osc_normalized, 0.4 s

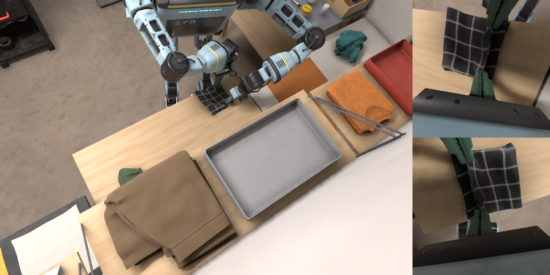R 288 96 795, 27 -21 -94, 35 -89 30, 2. L 391 140 798, -9 -35 -93, -36 88 -30, 2. Base. Camera 994 -219 1988, -33 16 -93, 18 98 10

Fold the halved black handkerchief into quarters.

[-0.014, 0.034, -0.072, -0.019, -0.007, -0.002, 0.91, -0.013, 0.040, -0.067, -0.011, -0.004, 0.000, 0.96, 0.000, 0.000, 0.000]
